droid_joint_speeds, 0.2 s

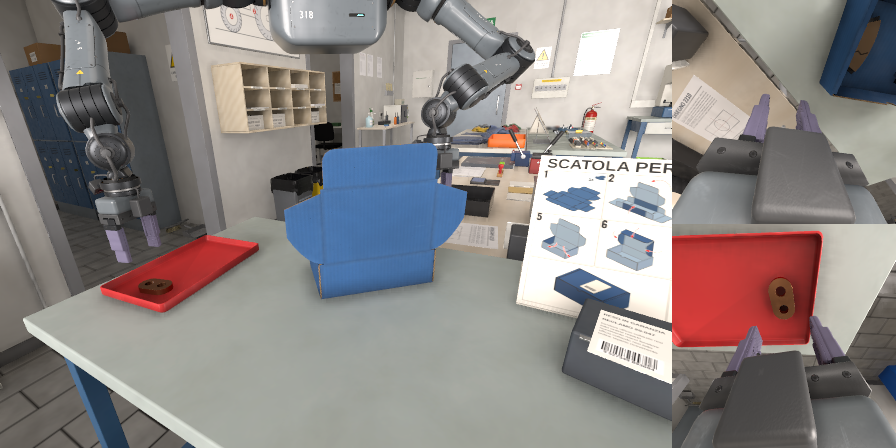R joints 47 71 -94 87 -45 -10 38, 332 -500 104, 0 1 -100, 89 -45 0, 70. L joints 28 49 -68 113 -70 -49 136, 300 209 142, 9 -1 -100, -1 -100 1, 40. Torso joints 644. Base. Camera 1039 -203 377, -92 18 -35, 20 98 -4

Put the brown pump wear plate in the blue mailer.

[-0.17, -0.37, -0.03, -0.41, 0.19, 0.01, -0.03, 0.30, 0.00, -0.01, 0.00, -0.01, 0.00, -0.01, 0.00, 0.57, 0.000, 0.000, 0.000, 0.00]
